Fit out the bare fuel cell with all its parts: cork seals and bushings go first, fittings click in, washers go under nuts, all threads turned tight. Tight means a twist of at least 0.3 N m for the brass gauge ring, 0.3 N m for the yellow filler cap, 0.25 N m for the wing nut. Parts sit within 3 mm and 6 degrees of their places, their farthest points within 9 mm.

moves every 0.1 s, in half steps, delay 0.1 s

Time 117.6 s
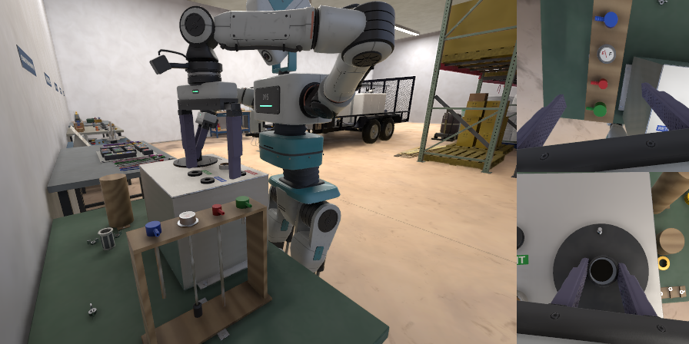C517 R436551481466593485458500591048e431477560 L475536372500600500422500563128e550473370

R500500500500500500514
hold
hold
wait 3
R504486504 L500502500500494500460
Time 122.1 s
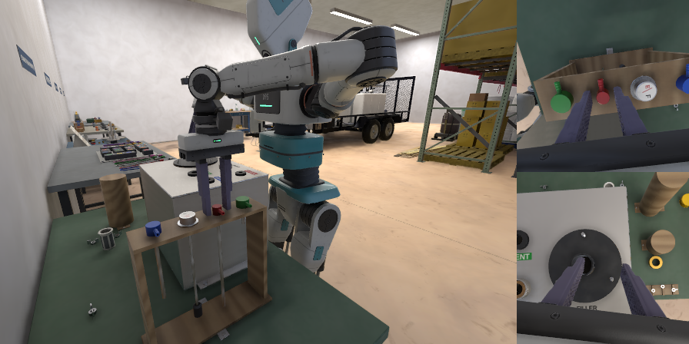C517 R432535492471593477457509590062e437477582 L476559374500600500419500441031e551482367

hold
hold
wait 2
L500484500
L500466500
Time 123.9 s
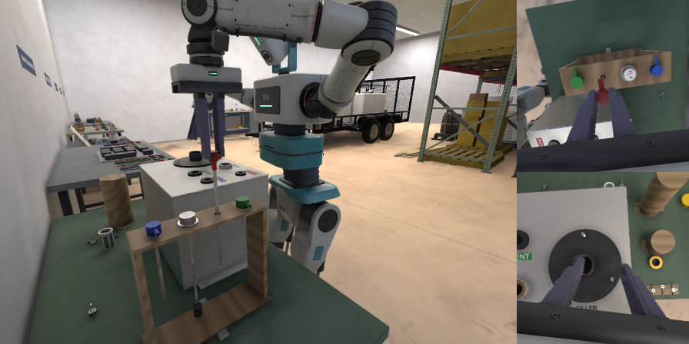C517 R432535492471593477457509590062e437476582 L476525373500600500419500441020e550470371

L500448500
L500448500
L500446500
L500446500
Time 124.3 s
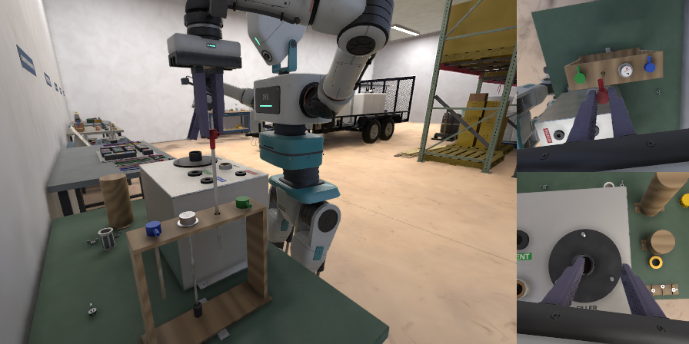C517 R432535492471593477457509590062e437476582 L477513373500600500419500441020e549466373

L500446500
L500446500
L498446500
L500448500e490470519
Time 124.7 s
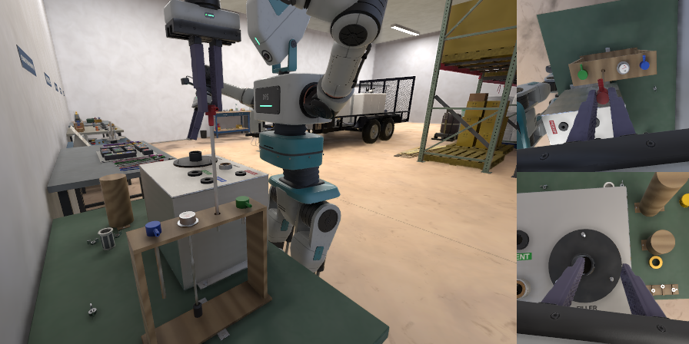C517 R432535492471593477457509590062e437476582 L477501374500600500419500441020e546461376

L500448500e492464523
L500446502e491464525
L500446504e489468525
R500500500 L501446510e489466529
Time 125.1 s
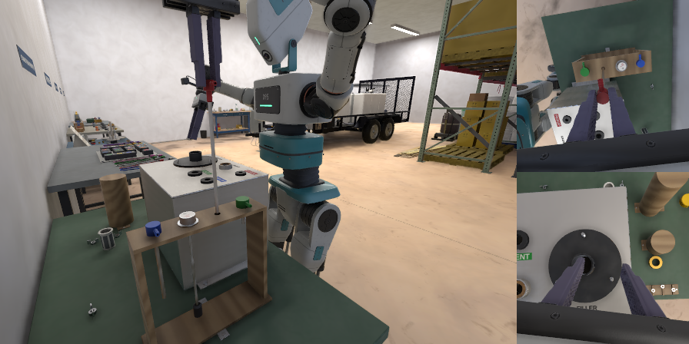C517 R432535492471593477457509590062e437476582 L477490374500600500419500441020e544454381

L502450534e496460535
L503452564e504456538
L504466588e509464531
L505484602e511476523
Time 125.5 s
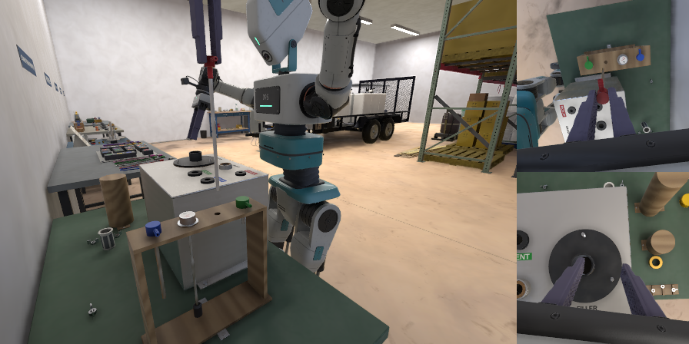C517 R432535492471593477457509590062e437476582 L477479384500600500419500441020e544445389

L506498606e508482519
L506504606e506482519
L506508608e502480522
L506512608e494484519
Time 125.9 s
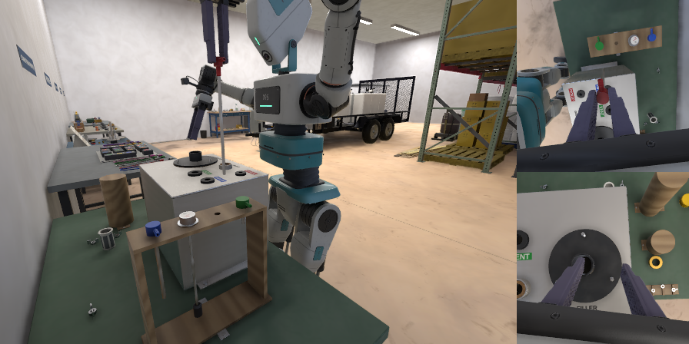C517 R432535492471593477457509590062e437476582 L478479407500600499419500441020e545441394

L505512604e490486519
L504512594
L504508572
L501504548
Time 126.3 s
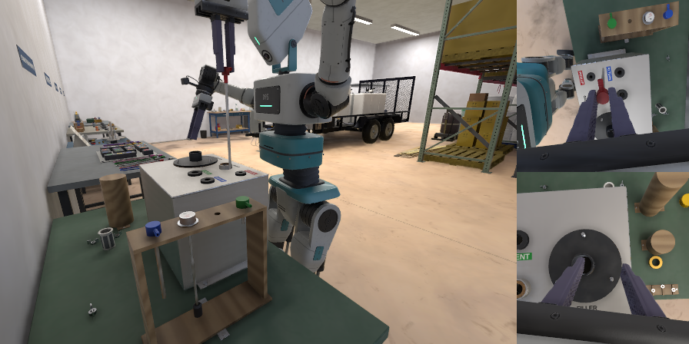C517 R432535492471593477457509590062e437476582 L479481428500600499419500441020e543437398

L501502524
hold
hold
hold
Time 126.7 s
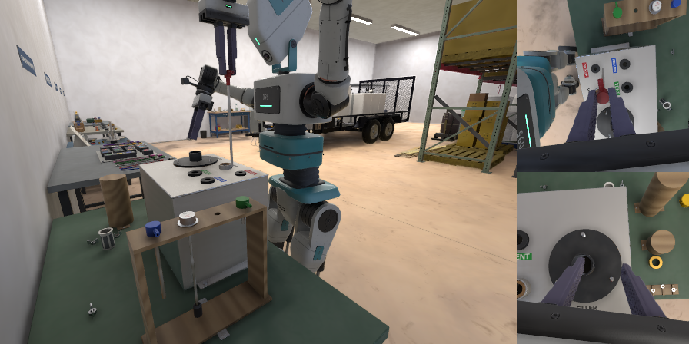C517 R432535492471593477457509590062e437476582 L479481433500600500419500441020e542437399

hold
L506504503
L513510509
L520514514
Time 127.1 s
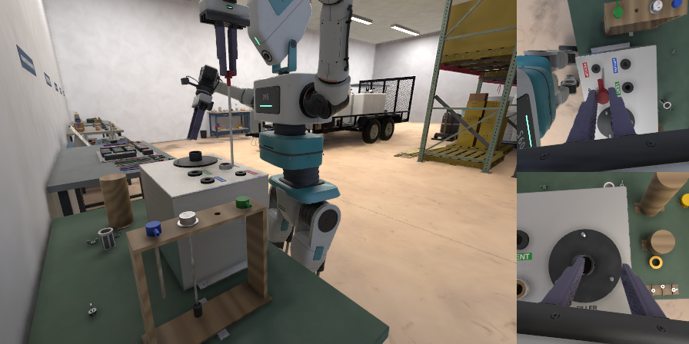C517 R432535492471593477457509590062e437476582 L480483433500600500419500441020e543437399

L524516517
L522514516
L517512512502500500500
L509506507
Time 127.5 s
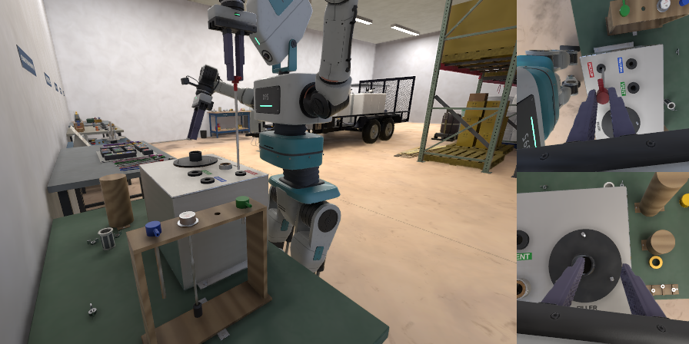C517 R432535492471593476457509590062e437476582 L485486437500600500419500441020e546438397

hold
hold
hold
L500508500e504496504
L500514500
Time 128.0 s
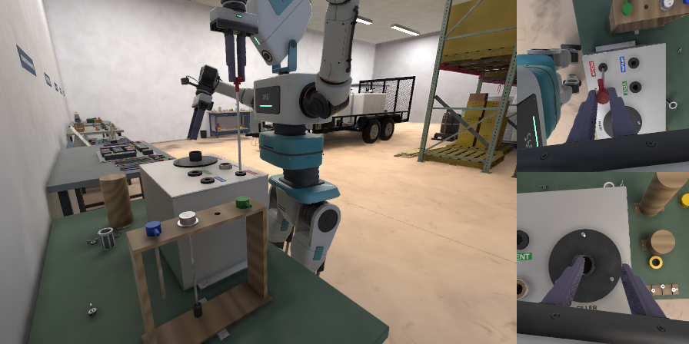C517 R432535492471593477457509590062e437476582 L485486437500600501419500441020e547437397

L502514500
L500512498
L500508498
L500502500
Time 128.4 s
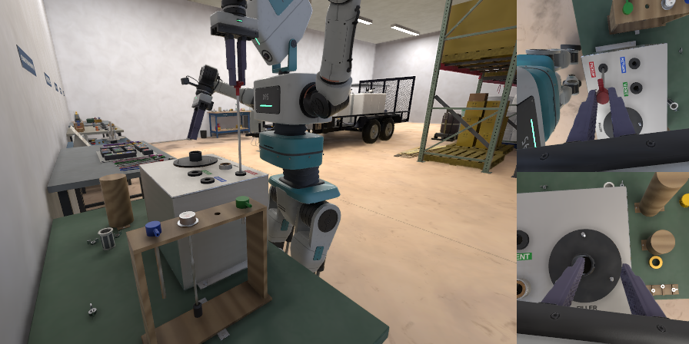C517 R432535492471593477457509590062e437476582 L485489437500600501419500441020e547438397

hold
hold
L500516500e493510489
L500532500e487520477
L500548500
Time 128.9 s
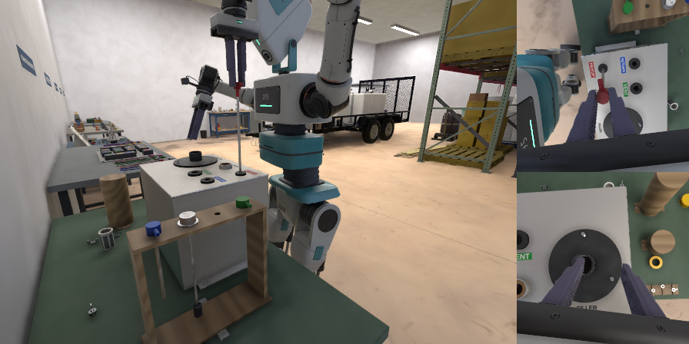C517 R432535492471593476457509590062e437476582 L485491437500600501419500441020e546440394

L500556500
L500558500
L500558500
L500560500
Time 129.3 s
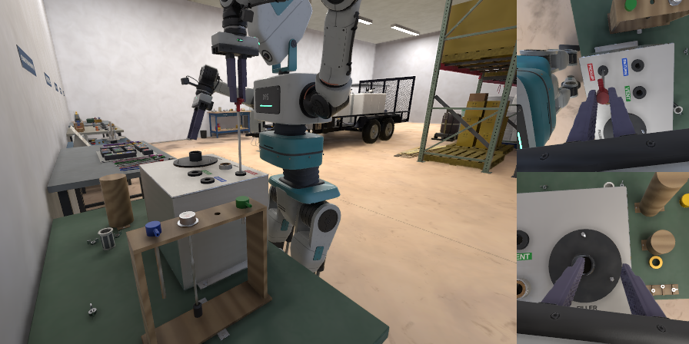C517 R432535492471593476457509590062e437476582 L485503437500600501419500441020e544443390

L500560500
L500558500e495510492
L500558500e493508495
L500560500e489510493
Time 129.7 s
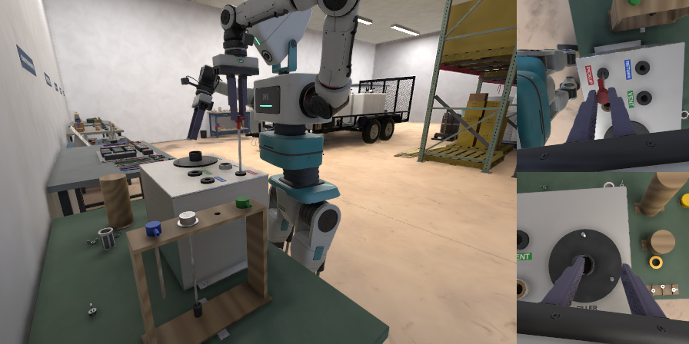C517 R432535492471593477457509590062e437476582 L485516437500600501419500441020e543446388

L500560500
L500558500
L500558500
L500560500
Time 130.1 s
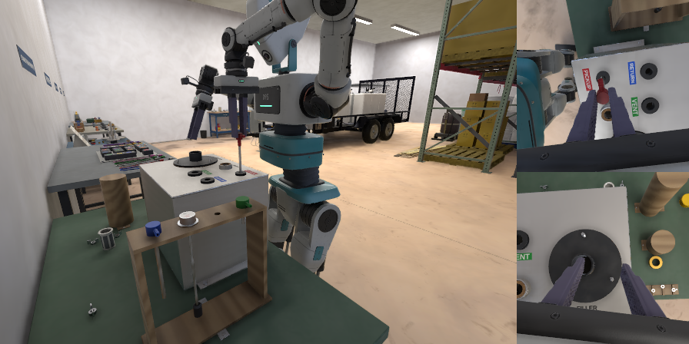C517 R432535492471593477457509590062e437476582 L485530437500600501419501441020e539449386

L500560500e482510498
L500558500e480508500
L500556500
L500548500
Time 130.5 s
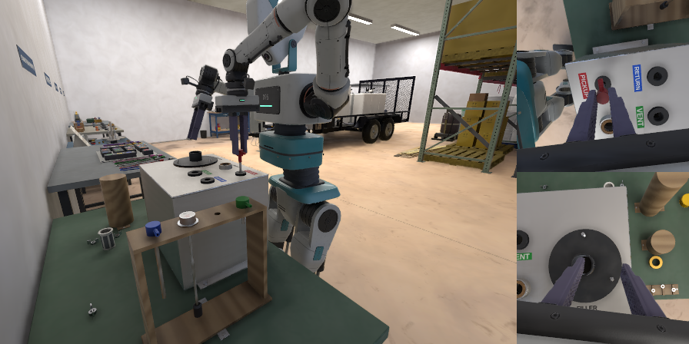C517 R432535492471593477457509590062e437476582 L485543437500600501419501441020e534451386

L500538500
L500528500
L500522500
L500520500
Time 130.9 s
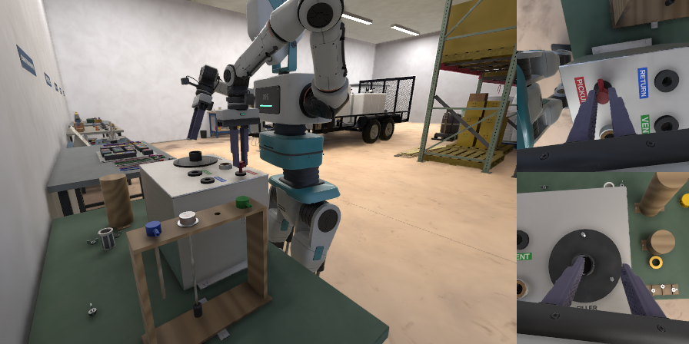C517 R432535492471593477457509590062e437476582 L485551437500600501419500441020e531454385

L500518500
L500510500
hold
hold
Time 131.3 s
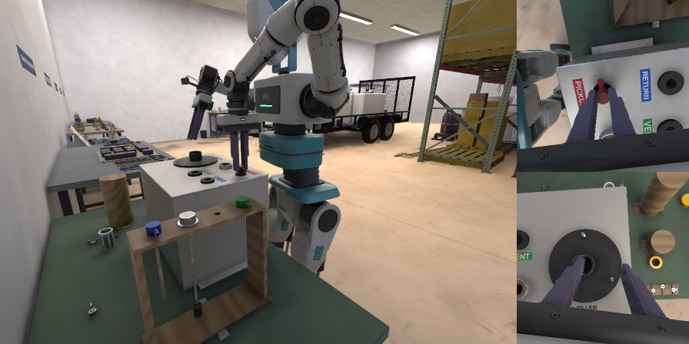C517 R432535492471593477457509590062e437476582 L485553437500600501419500441020e530454385

L500514500
L500524500
L500534500
L500542500e482508504
L500544500
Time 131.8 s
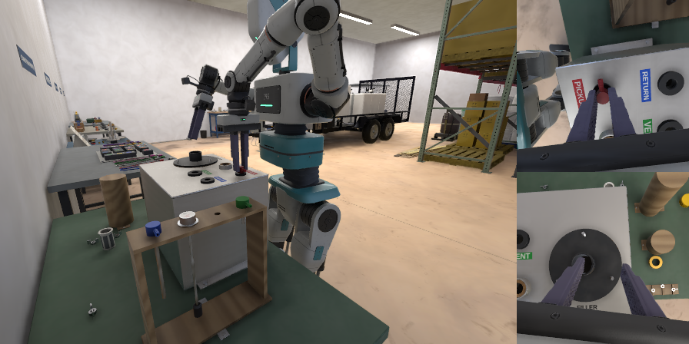C517 R433535492471593476457509590062e437476582 L485553437500600500419500441020e529454386

L496502498500500500500
hold
R498498498
hold
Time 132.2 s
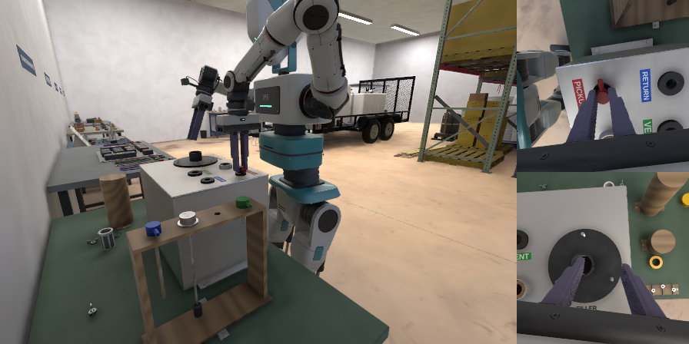C517 R432535492471593477457509590062e437476582 L485553437500600500419500441020e530454386

hold
hold
hold
L496500498
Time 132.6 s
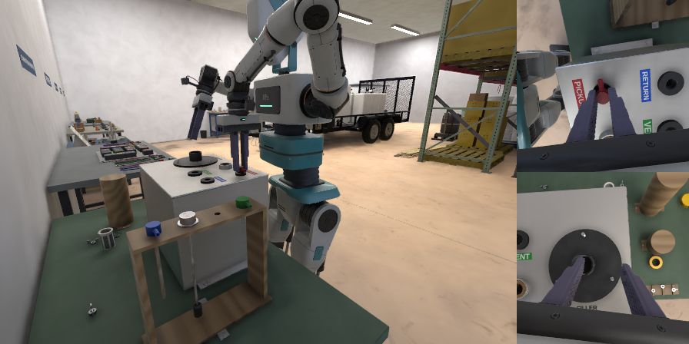C517 R432535492471593476457509590062e437476582 L485553437500600500419500441020e530454386

hold
hold
L496502498
L496504498500500500515
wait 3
L496504498
hold
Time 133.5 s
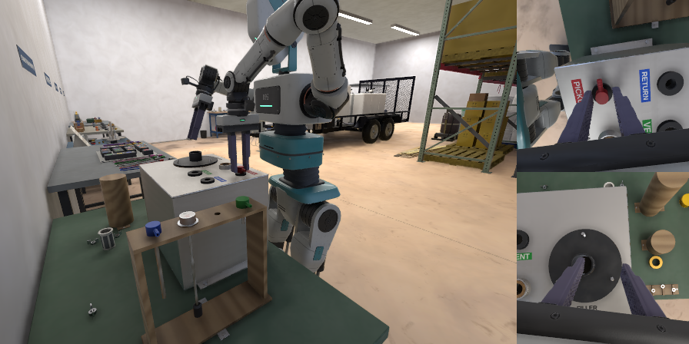C517 R432536492471593477457509590062e437476582 L485554437500600500419500441035e529454386

hold
hold
hold
L500484500
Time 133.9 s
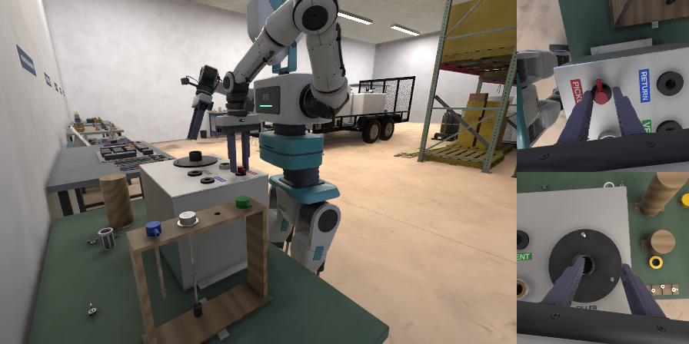C517 R432535492471593477457509590062e437476582 L485554437500600500419500441035e529454386

L500468498
L497450490
L492442479500500500509
L479448452e535500486
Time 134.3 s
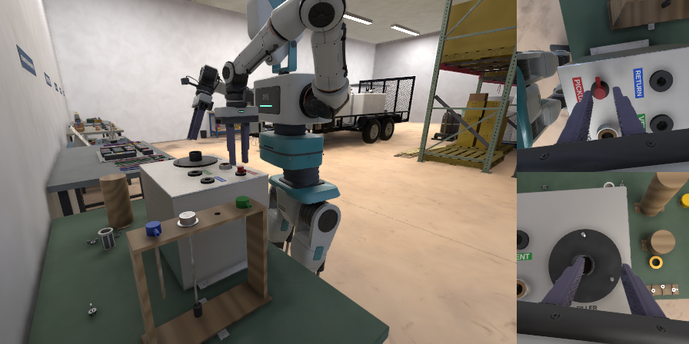C517 R432535492471593476457509590062e437476582 L484544434500600500419500441035e535453385

L468464427e530510481
L462482414e521524474
L460496408e508544467
L459504406e503544472
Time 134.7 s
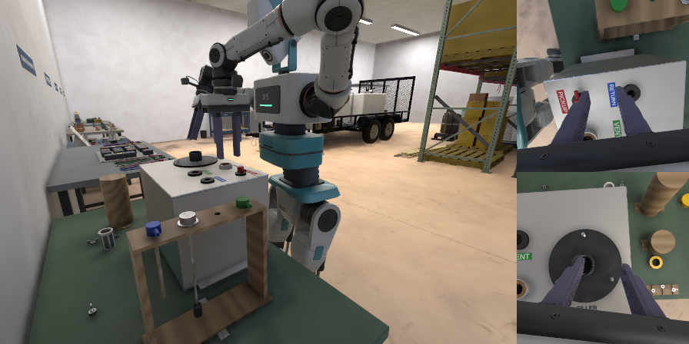C517 R432535492471593476457509590062e437476582 L476539417500600501419500441044e540458379

L460508408
L458510410
L458512408e488536483
L460516408e486538485
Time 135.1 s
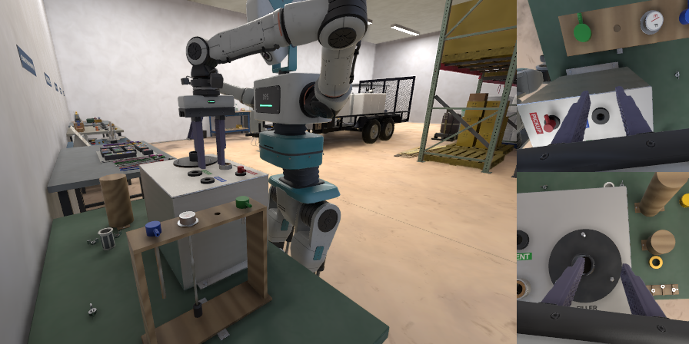C517 R432535492471593476457509590062e437476582 L467541397500600501419501441044e539466375

L460516408
L458514410
L458514410
L458516410
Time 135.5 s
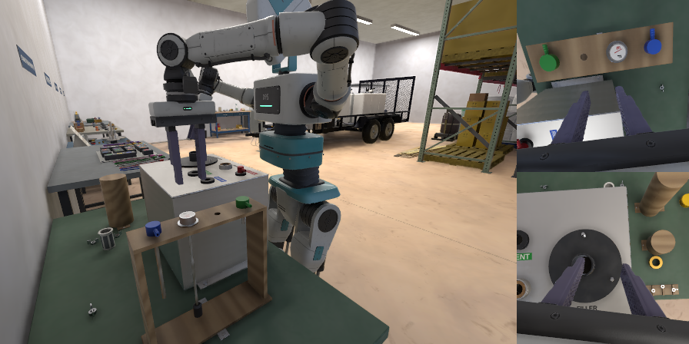C517 R432535492471593476457509590062e437476582 L459544376500600501419501441044e534472374

L458516410
L460516414
L463514424
L472510443
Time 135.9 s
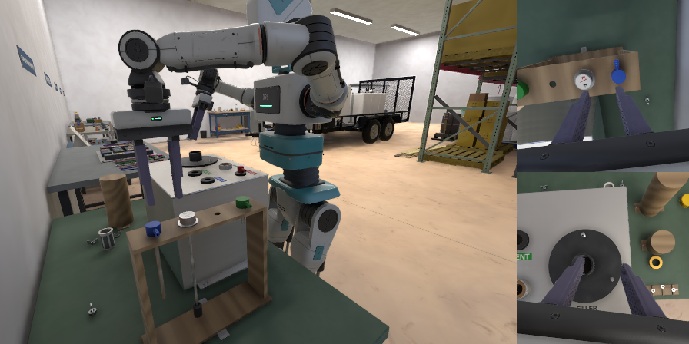C517 R432535492471593477457509590062e437476582 L451548358500600501419501441044e523477376

L480506462
L488502481
hold
hold
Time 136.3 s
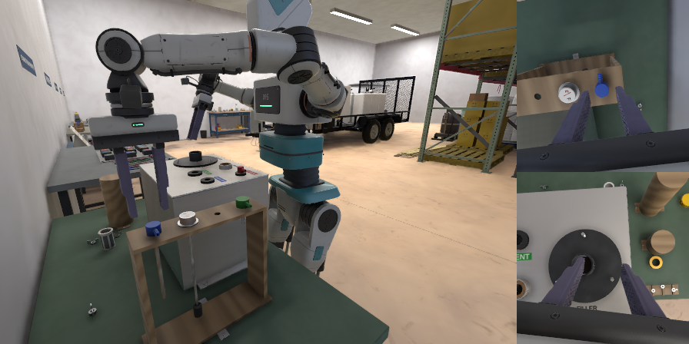C517 R432535492471593477457509590062e437476582 L449549352500600500419500441044e519479377

hold
L500514502
L500530504
L502536504
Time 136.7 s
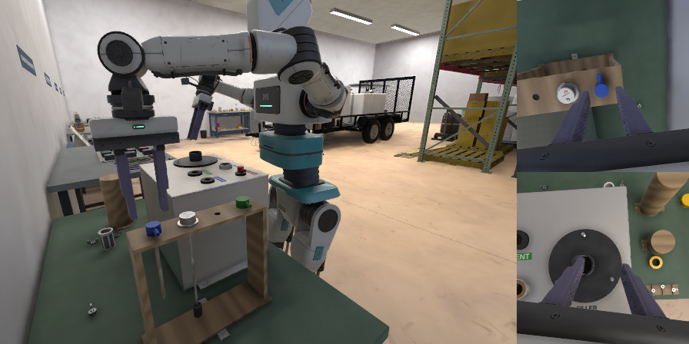C517 R432535492471593477457509590062e437476582 L449552353500600500419500441044e520480377

L500534504e500504498
L500532502
L500524500
L500516500
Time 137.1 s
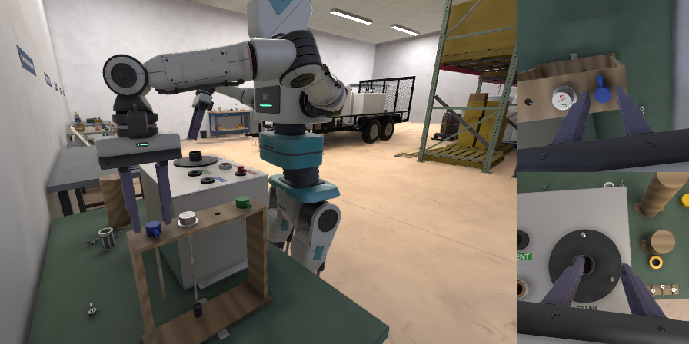C517 R432535492471593477457509590062e437476582 L449559353500600500419500441044e520482376

hold
hold
L500498500500500500460
L500498500500500500460
L500500500500500500460
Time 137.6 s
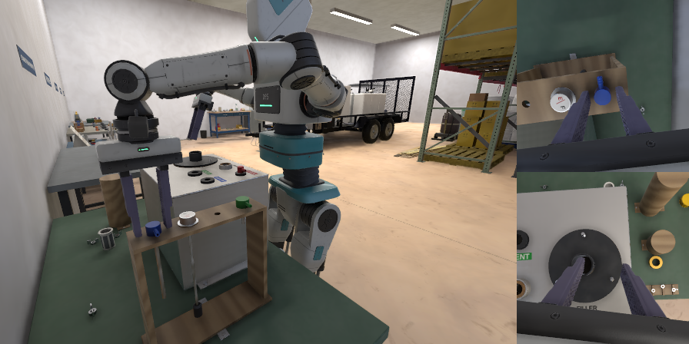C517 R432535492471593477457509590062e437476582 L449559353500600500419500441044e520482376

hold
L500500500500500500474
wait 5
L500484500
L500466500
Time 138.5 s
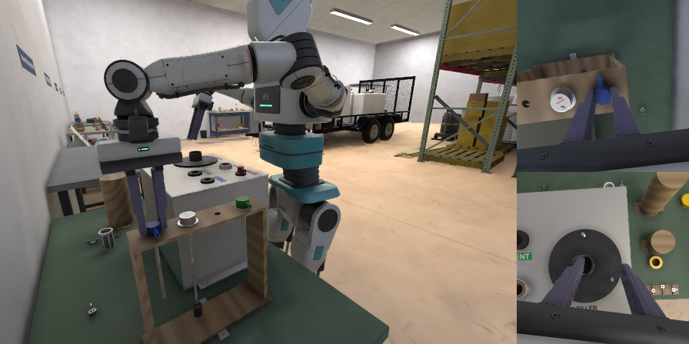C517 R432535492471593477457509590062e437476582 L449559353500600500419500441025e520482376

L500454500
L500448500
L500446500
L500444500
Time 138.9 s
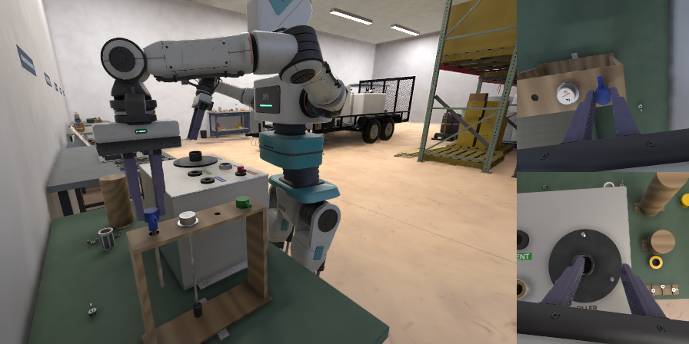C517 R432535492471593477457509590062e437476582 L449549353499600500419500441025e520477377

L500446500
L500446500
L500446500
L500446500
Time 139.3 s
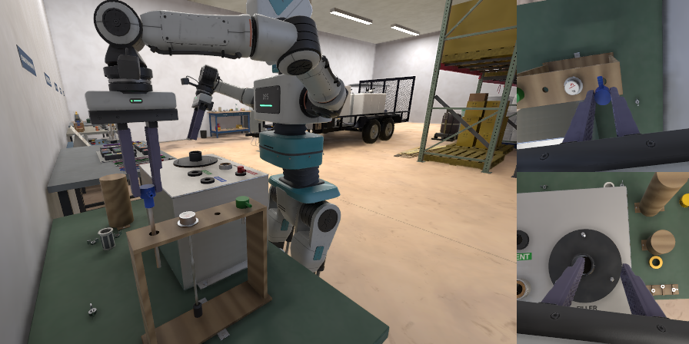C517 R432535492471593477457509590062e437476582 L449537353499600500419500441025e519473379

L500446500
L500446500
L500446502
L500446502
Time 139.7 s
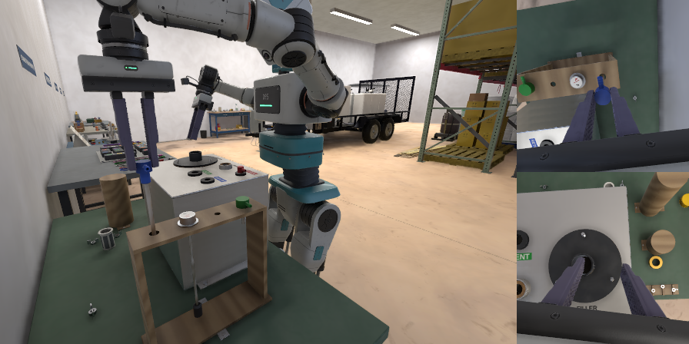C517 R432535492471593477457509590062e437476582 L449525353500600500419500441025e517470382

L500446500
L500446504
L504446520
L508446539
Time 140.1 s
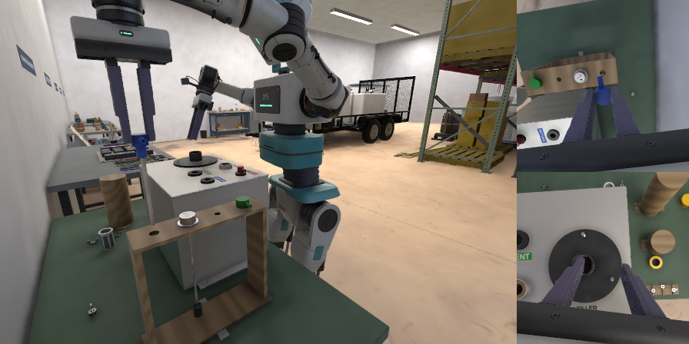C517 R432535492471593477457509590062e437476582 L449513354499600500419500441025e514466387

L514458569e538460498
L518476595
L522492604
L522502606
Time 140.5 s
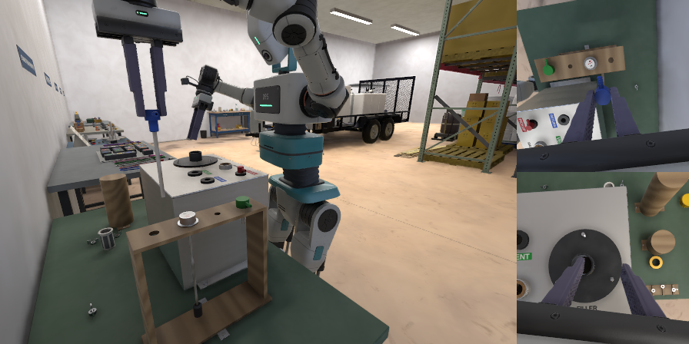C517 R432535492471593477457509590062e437476582 L452505371499600499419499441025e524458385

L522508608
L522512608e524484501
L520514608e517482506
L520516606e507484509
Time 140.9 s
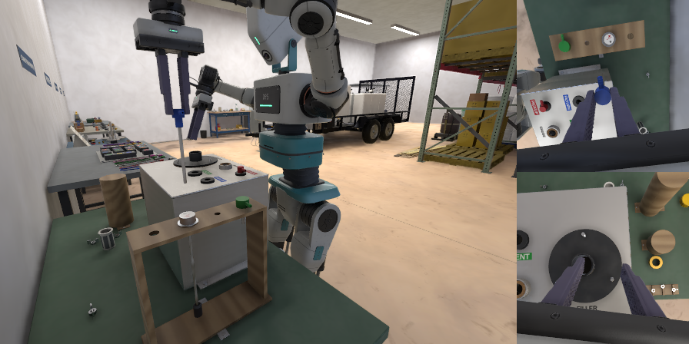C517 R432536492471593477457509590062e437476582 L456507394500600499419499441025e530454385

L519516602e501486510
L518516595e497486512
L514512573
L509508547
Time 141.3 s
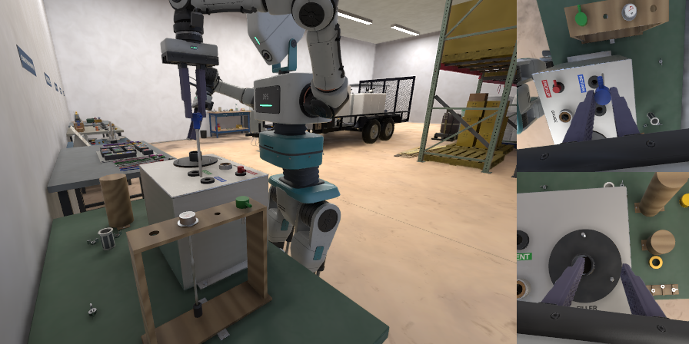C517 R432535492471593477457509590062e437476582 L460510415500600499419499441025e530451388

L503504524
hold
hold
hold
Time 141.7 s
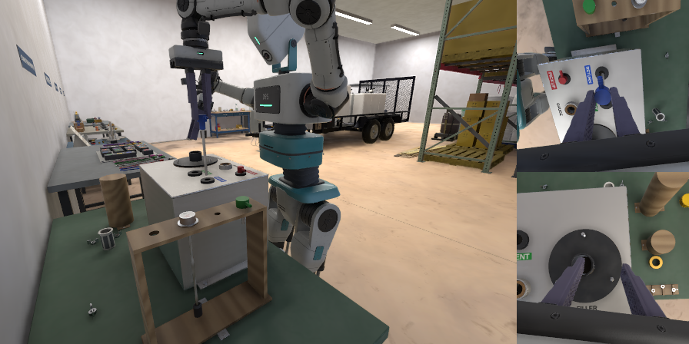C517 R432535492471593477457509590062e437476582 L461511420500600500419500441025e529451388

L502508500
L502514502
L502516502
L502514502
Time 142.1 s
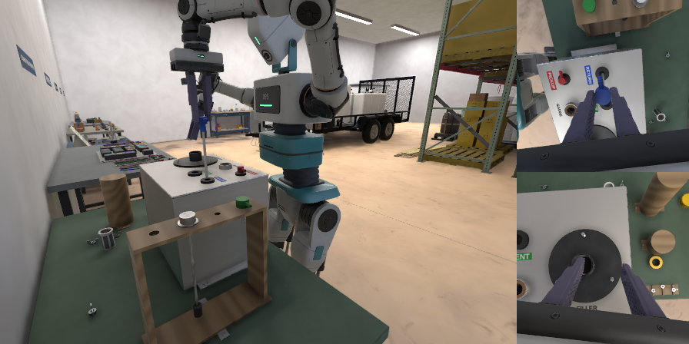C517 R432535492471593477457509590062e437476582 L461513420500600500419500441025e529451388

L500512500
L500512500
hold
hold
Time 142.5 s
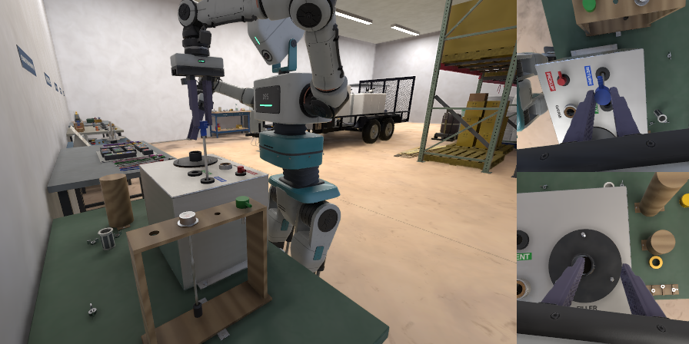C517 R432535492471593477457509590062e437476582 L462516420500600500419500441025e529452387

hold
L500514500
L500532500
L500546500
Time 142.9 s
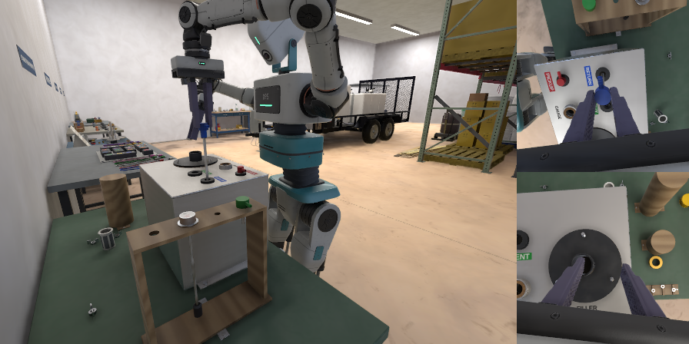C517 R432535492471593477457509590062e437476582 L462519420500600500419500441025e529453386

L500554500e497512492
L500560500
L500560500
L500558500
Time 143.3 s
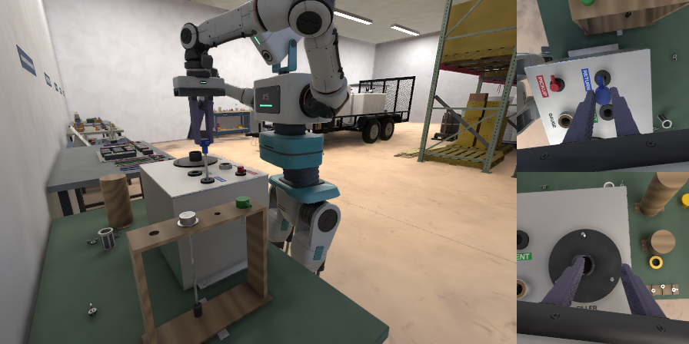C517 R432535492471593477457509590062e437476582 L461532420500600500419500441025e527457384

L500558500
L500560500
L500556500
L500546500e494510497
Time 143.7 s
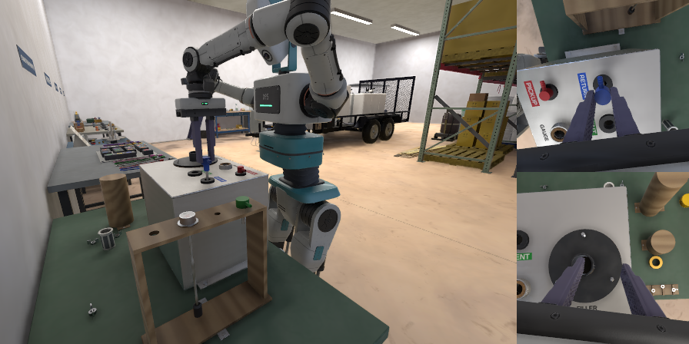C517 R432535492471593477457509590062e437476582 L461544420500600500419500441025e525462382

L500536500
L500526500
L500522500
L500522500
